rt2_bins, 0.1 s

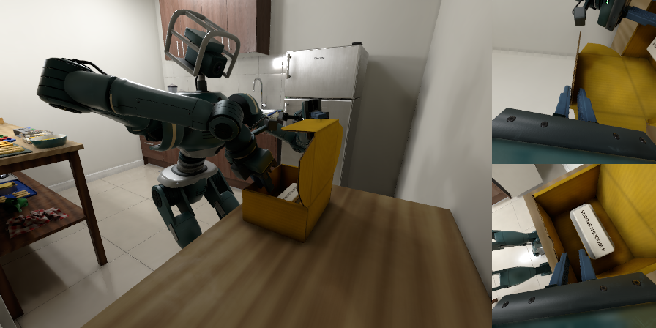R 460 -179 79, 7 56 -83, 99 -13 0, 20. L 534 -38 229, 59 -80 9, 17 2 -98, 14. Base. Camera 745 -599 313, -60 73 -33, 77 64 0

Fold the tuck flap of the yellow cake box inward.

0 128 128 128 128 128 128 208 128 128 130 126 143 128 175 128 128 128
